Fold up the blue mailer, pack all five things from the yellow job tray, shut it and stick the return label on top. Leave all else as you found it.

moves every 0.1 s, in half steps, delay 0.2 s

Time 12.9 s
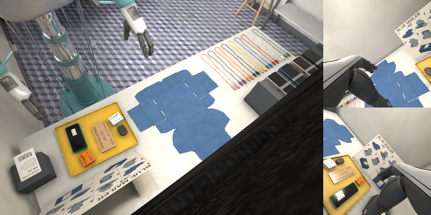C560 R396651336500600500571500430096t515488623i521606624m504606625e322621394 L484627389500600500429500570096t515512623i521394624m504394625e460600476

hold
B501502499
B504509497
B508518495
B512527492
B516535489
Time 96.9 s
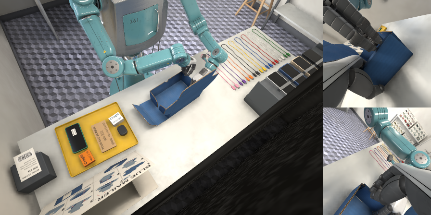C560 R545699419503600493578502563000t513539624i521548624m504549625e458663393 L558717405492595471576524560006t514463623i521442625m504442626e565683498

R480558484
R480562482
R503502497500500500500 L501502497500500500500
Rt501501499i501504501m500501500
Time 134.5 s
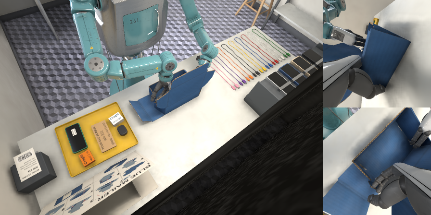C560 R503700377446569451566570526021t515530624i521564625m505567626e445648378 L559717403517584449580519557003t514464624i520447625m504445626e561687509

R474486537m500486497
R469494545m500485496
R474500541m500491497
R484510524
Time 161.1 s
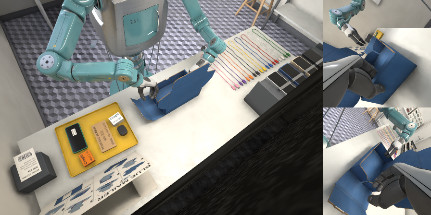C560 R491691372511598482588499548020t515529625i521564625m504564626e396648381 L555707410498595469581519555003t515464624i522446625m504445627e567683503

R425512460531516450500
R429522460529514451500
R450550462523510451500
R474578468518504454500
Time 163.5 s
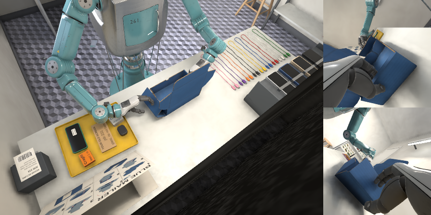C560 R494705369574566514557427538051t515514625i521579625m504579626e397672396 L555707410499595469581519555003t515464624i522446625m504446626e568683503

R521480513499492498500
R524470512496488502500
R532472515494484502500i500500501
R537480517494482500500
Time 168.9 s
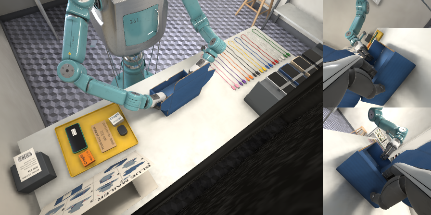C560 R512712373531595498578476557009t514536621i520560624m504561624e414661382 L555707410499595469581519555003t515464624i521446625m504446626e567682503

R495516504478504488500t502500501i500496499
R494514502478504488500t501500500m500496499
R494514502477504486500i500497499m500497499
R496512502475504487500t501500500i500497499e476504510
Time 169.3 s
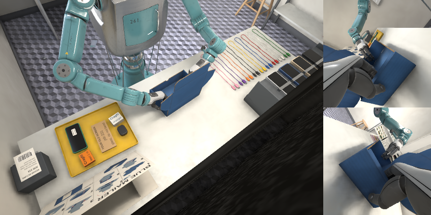C560 R513714374539590482578478559012t516532623i521559624m504560624e408663385 L555707410499595469581519555003t515464624i521446625m504446626e567683503

R496512502478506488500i500498499m500498499e478502509
R496512502479504487500
R496510502483502490500t500501500
hold
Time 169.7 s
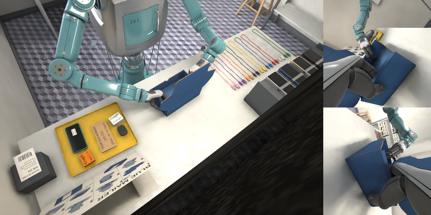C560 R513715374547582467578480559014t516531623i521559624m504560624e404664387 L555707410499595469581519555003t515464624i521446625m504446626e567682503

Rt500501500i500498500
Rt500503500i500497500m501496500
Rm501496499
Rt500506499i499494499m500495499
Rt501515495i499489496m500492497
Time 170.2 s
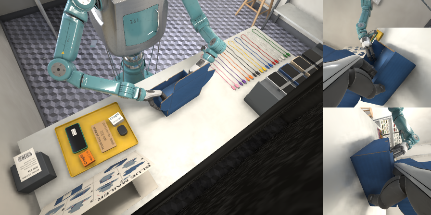C560 R513715374550578462577480560014t516531624i521560625m504560625e403664388 L555707410499595469581519555003t515464624i521446625m504446626e567682503

Rt502524490i499483493m500489495
hold
R499504498500502500500t503523491i499485494m501489495
Rt502516495i499490497m501492497
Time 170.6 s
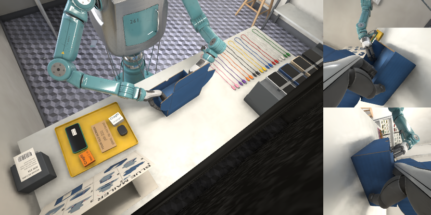C560 R512715374549578462577481560007t515534623i521556624m504557624e403664388 L555707410499595469581519555003t515464624i521446625m504446626e567682503

Rm501492497
Rt503519493i499489495m500492496
Rt503522491i499487494m500491495
hold
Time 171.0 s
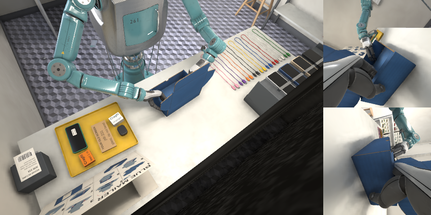C560 R512716374549578461578481560005t515535623i521554624m504556624e403665388 L555707410499595469581519555003t515464624i521446625m504446626e567682503

Rt504524490i500486494m501489495
Lt506473488i498522488
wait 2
R500508500
R500514500
R500518500
R497522499
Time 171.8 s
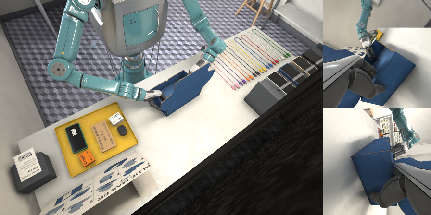C560 R512716374549578461578481560004t515535623i522553624m504555624e403665388 L555707410499595469581519555003t515464624i521446625m504446626e567682503

R497526499
R497530497t504525490m500491497
hold
R497530499
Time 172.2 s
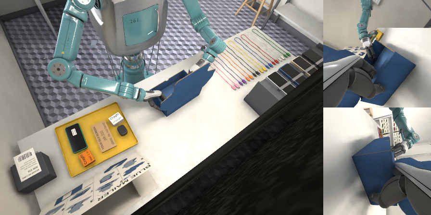C560 R512716374549578461578480559004t515536623i522553624m504555624e403665388 L555707410499595469581519555003t515464624i521446625m504446626e567682503

hold
hold
hold
R497530499t503518493i498489495m501493497
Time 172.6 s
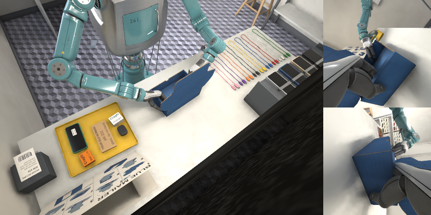C560 R512716374549578461578480559004t514536623i522553624m504556625e403665388 L554707410499595469581519555003t515464624i521446625m504446626e567682503

R497532497t503514496i498492497m501494498
R497534497t503511497i499494498m500495498
R497536497t503508498i499495499m500496499
R497536497t503507499i500496499m500497499
R495538498t503506499i500497499
R494538496t503505499
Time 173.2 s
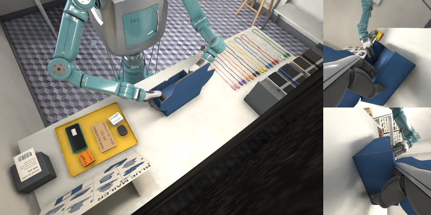C560 R512717374548579461579480558005t513535623i521554625m504556625e403665388 L554707410499595469581519555003t515464624i521446625m504446626e567682503

R494538496i500498499
Rt503505499
Rt503504499m500498499
Ri500499499
hold
Ri500499500
hold
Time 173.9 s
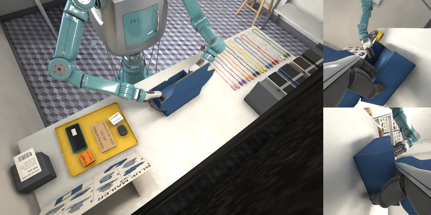C560 R512717373548579462579480558006t513534623i521554624m504556625e404665388 L554707410499595469581519555003t515464624i521446625m504446626e567682503

hold
R494540496497494499500
R494542496
R494546496
R494548496
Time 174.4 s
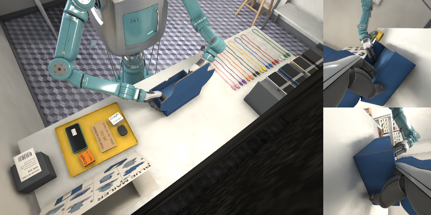C560 R513717374549579462578480559006t513534623i521554624m504556625e404665388 L554707410499595469581519555003t515464624i521446625m504446626e567682503

R502504495500500500500 L502504495
hold
hold
hold
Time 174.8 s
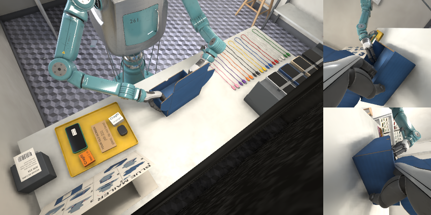C560 R513717372547580462579481558007t514534623i521555625m504557625e404665387 L555708409498595469581519555003t515464624i521446625m504446626e567683503

hold
R499504503t502504499
R499502503t500502500i500499500m500499500
R499500503t500499500i500501500m500501500 L500500500
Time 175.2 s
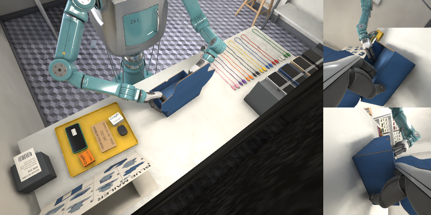C560 R513717373548579462579480559007t514534624i521554625m504556625e404665387 L554707410499595469581519555003t515464624i521446625m504446626e567682503

R499498503502498499500i500502500m500502500
R497490503509496505500t500498500i500503500m500502500
R496482502515494511500t500498500i500503500m500503500
R497476503519492514500t500495500i500506500m500506500
R497476503520492516500t501496500i500508500m500507500
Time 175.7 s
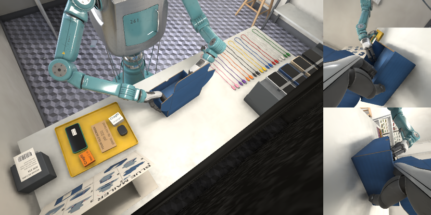C560 R512716373546582467578480559012t513531624i521557625m504559625e405663386 L555707410499595469581519555003t515464624i521446625m504446626e567682503

R496476502520492518500i500507501
R496478502522492517500t501499500
R497478503521492515500 Lt505473489
R499482503517492515500
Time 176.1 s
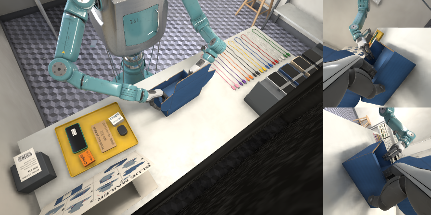C560 R511711374538591481577480561023t514527624i521565625m504566625e408659382 L555707410499595469581519555003t515464624i521446625m504446626e567682503

R498488501510494509500
Rt501500501
R500500500
hold
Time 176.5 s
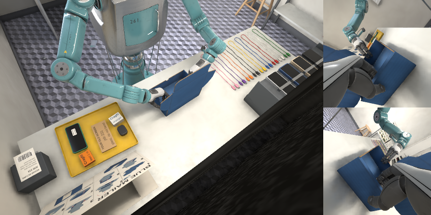C560 R510708375531595493576480562024t514527624i521566626m504566625e412658381 L555707410499595469581519555003t514464624i521446625m504446626e567682503

hold
R495502509501506502500t500506500i500494500m500495500
R490502517501510502500
R491502515500508500500t500506500i500494500m500495500
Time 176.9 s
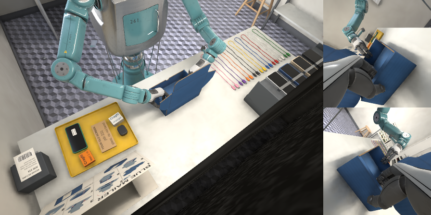C560 R510708376530595493577480561022t515528625i521565626m504565625e411658381 L555707410499595469581519555003t514464624i521446625m504446626e567682503

Rt500506500i500494500m500495500
R500502500t500501500i500494500m500495500
Ri500493500m500495500
R500504500m500494500
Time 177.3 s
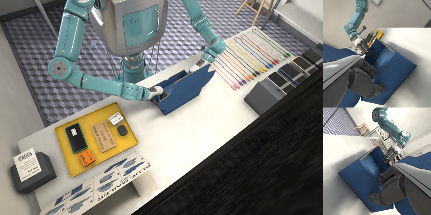C560 R509708378530595491579480558009t515533625i521557626m504558626e409658381 L555707410499595469581519555003t514464624i521447624m504446626e567682503

R500508500i500499499m500494500
R500508500t501509498i499493498m500498499
R499508498t502521493i499487495m501496497
R499508498t503530487i498481491m501493494
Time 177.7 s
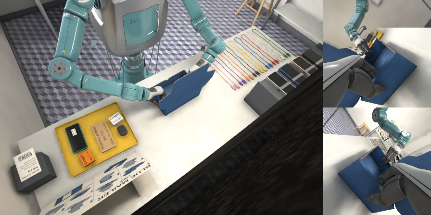C560 R509708378530595491579480558007t515532625i521554626m504554626e409658382 L554707410499595469581519555003t514464624i521447624m504446626e567682503

Rt504532486i498479489m501490494
Rt503530487
hold
hold
Lt506479492i499516492m500506497
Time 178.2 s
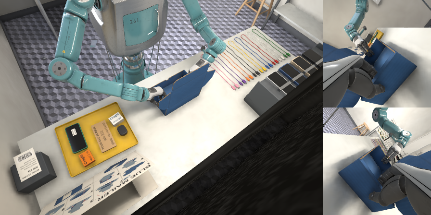C560 R509709377530595491579480558004t515535624i520553626m504555625e409658382 L554707410499595469581519555003t514464624i521447624m504446626e567682503

L500502500497500499500t506483494i499513494m500505497
L500508500491498493500t504486496i496509496m500504498
L500516500482496488500t501488496i494507497
L502524499479494485500t501490497i497507497m500504498
L502532499479492485500t501491498i499506498
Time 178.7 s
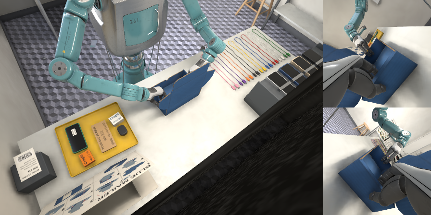C560 R509709377530595491579480558004t514535624i520553626m504555625e409658382 L555708410502594465581519555004t516465625i522446625m504445626e566684506

L503538497478492483500t501492498m500504498
L503536497476494484500i500505498
L503532497479494485500t502492498m500504499
L504532498481494486500t502493498
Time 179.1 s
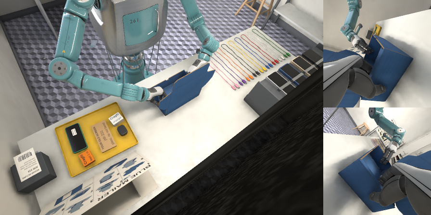C560 R509709377530595491579480558004t514535624i520553626m504555625e409658382 L555712409514585450581519556005t515465625i521446625m504445626e561687514

L504528498488496492500
L504524498
L504522498i500504499
L504526500
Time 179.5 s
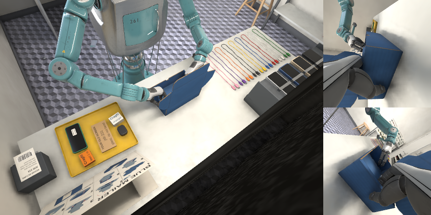C560 R509709377530595491579480558004t514535624i520553626m504555625e409658382 L556715408522577441580520556005t514465624i521446624m503444627e558688518

L504530500502500499500
Rt505529487 L504534500t502492498i499503499m501505497
L505538502
L505538502
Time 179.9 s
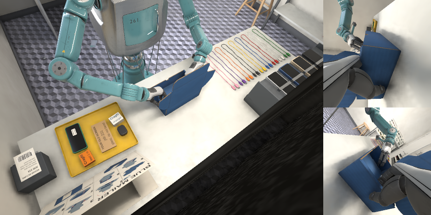C560 R509709377530595491579480558004t514535624i520553626m504555625e409658382 L555716408523578441580520557005t513466624i521446625m503444627e557689518

L506538504
hold
hold
Rt503515495i500489496m500495498 L505524502t502496499i500501499m500503499
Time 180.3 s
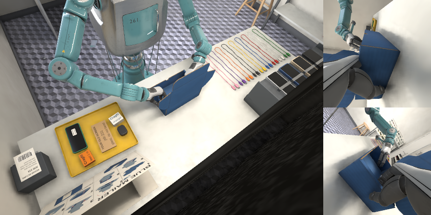C560 R509709377530595491579480558004t514536624i520554626m504555625e409658382 L555717408523578442579520558005t512466624i521446625m504444626e557689518

Rt500499500i500499500m500499500 L505514502t501500500i500501500m500501500
Ri500501500m500501500 L507506501t500501500i500499500m500499500
Rt500499500i499501500m500502500 L505496502497504499500t500502500i500499500m500498500
R500504500t500499499i499502499m500502499 L502476504504504500500t500502500i500498500m500498499e507496495
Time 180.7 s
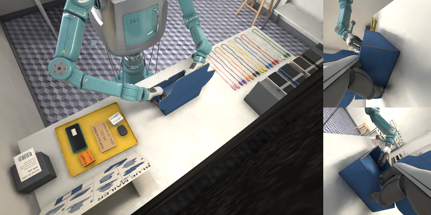C560 R509709377530595491579480558007t515534624i521555626m504556626e409658382 L555717408523579443579519558007t512466624i521445625m504444627e558689518

R498498501t500497499i499502499m500502499 L497456508510504504500t500503500i500497500m500498499
R495480504496502502500t500492500i500511499m500508500 L493438509518504508500t502508500i500490500m500490499
R495458509491502504500t500490500i501516499m500511500 L492432512523504508500t503508500i500488500m500488499
R491440519485502506500t501494501i501511500 L487428516528504506500t503505500m500491500
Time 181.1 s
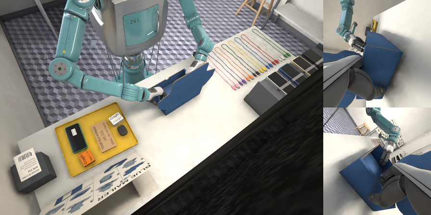C560 R509709378530595491579481558012t514532624i520558626m504559625e408657381 L555711410520583447580517557013t512469624i521442625m504440626e561687515

R485434526482502510500i501504500e484456483 L481428521529504503500m500497500
R481444532479502511500i500499500 L479438524529502497500
R479460533480502510500 L482456525523500493500
R486480523488502507500i500499500 L489478515515500494500
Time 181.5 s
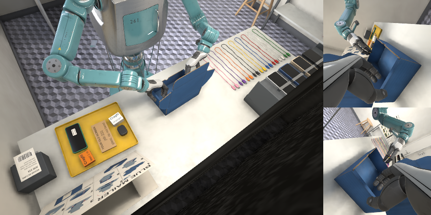C560 R506696381525595480581491559031t515524625i521570625m504569625e405649378 L552696414517592464581508558030t515476624i521431625m504430625e569682505

R495492509494500502500
hold
hold
hold
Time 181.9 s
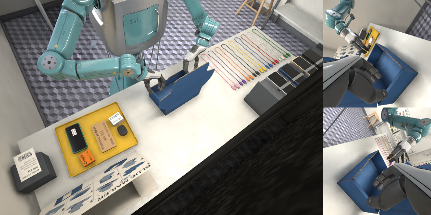C560 R504692385521594472581500558030t515524625i521569625m504569625e404648378 L550692417520594472582500558030t515476624i521431625m504430625e570680502

R478502479505502502500t500495499i500505500m500506500 L508492525499498503500
R452504457509502505500t500489499i500511500m500511500 L518482553499494503500e507500547
R428506437511504506500t500484500i500515500m500515500 L526474578502490504500
R415508425512504508500t500482500i500517500m500517500 L529468590502488506500
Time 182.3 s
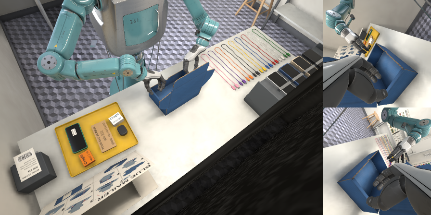C560 R501693382520594474582499558036t515522624i521572625m504572625e400646378 L551691420519594472581501559030t515476624i521431625m504430625e571680507

R407508417515506509500t500482500i500517500m500517500 L527472582502490504500
R407508417515506509500t500486500i500513500m500514500 L521480561502492504500
R407512417515504509500m500508500 L511490532
R409518416513504510500i500503500
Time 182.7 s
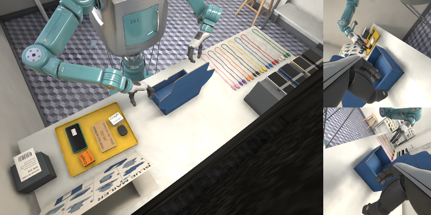C560 R483694367514597482584498555079t515500624i521594626m504594625e389641382 L557684437519595474576503565030t515476624i521431625m504430625e574677523

R410522418512506508500
R410526418512506508500e503496497
R411530420515504509500e518500490
R414530423513504510500
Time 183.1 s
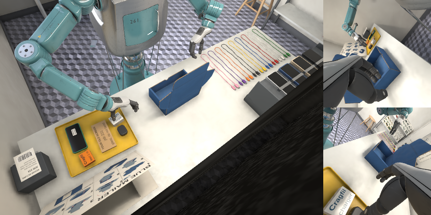C560 R463698350508599492586497552090t515495624i521599625m504599625e387640383 L558684440518595475576503565030t515476624i521431625m504430625e574677524

R428526437509504507500
R445520451507504506500
R471512473504502505500
hold
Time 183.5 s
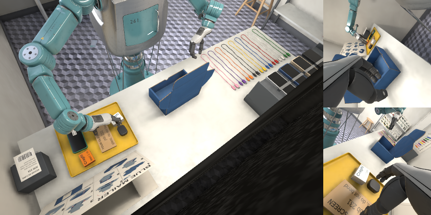C560 R446703336504600500587497549090t515495624i521599625m504599625e393642380 L558684440518595475576503565030t515476624i521431625m504430625e574677524

hold
R500500500
hold
R500510500
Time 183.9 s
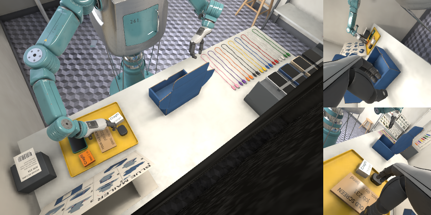C560 R444704333502600502587497549090t515495624i521599625m504599625e395642379 L558684440518595475576503565030t515476624i521431625m504430625e574677524

R500526500
R500540500
R500544500
R502544499
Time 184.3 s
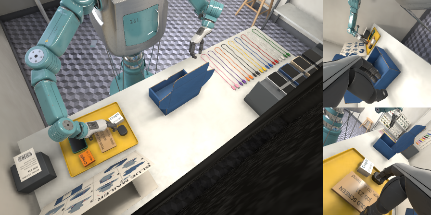C560 R444709333502600502587498549090t515495624i521599625m504599625e396644379 L558684440518595475576503565030t515476624i521431625m504430625e574677524

R500542500498500501500
R500532500
hold
hold
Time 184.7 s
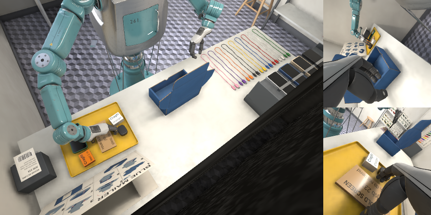C560 R444717333502600501587498549090t515494624i521599625m504599625e399648380 L558684440518595475576503565030t515476624i521431625m504430625e574677524

L500500500
hold
Rt500503500i500498500m500497500
Rt500505500i500495500m500495500
Rt500506500
Rt500507501i500496500m500494501
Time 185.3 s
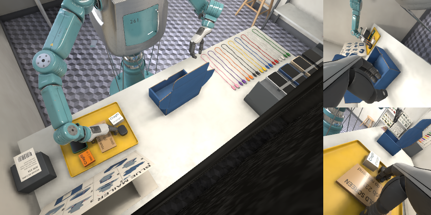C560 R444717333502600501587498549087t515495624i521596626m504597625e400648380 L558684440518595475576503565030t515476624i521431625m504430625e574677524

Rt500507501i500496500m500494501
R498506501t500507500i500496500
Ri500496500m500495500
Rt500506500i500496500m500495500
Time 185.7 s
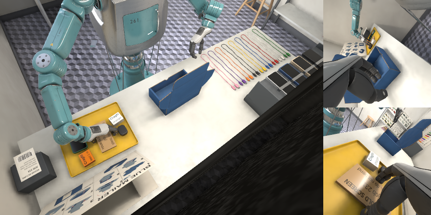C560 R444717333502600500587498549078t515499624i521591626m504593626e399648380 L558684440518595475576503565030t515476624i521431625m504430625e574677524

Rt500507501i500496500m500495500
Rt500508501i500496500m500495500
Ri500495500m500495500
Rt500501500i500501500m500495500
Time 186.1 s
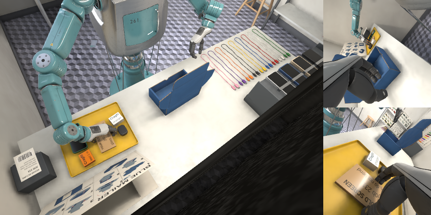C560 R444717333502600500587499549071t515501624i521587625m504588625e399648380 L558684440518595475576503565030t515476624i521431625m504430625e574677524

Ri500501500m500495500
Rm500495500
Rt500509501i500495500m500499500
Rt500518501i500490500m500497500
Rt501524499i500487499m500494499
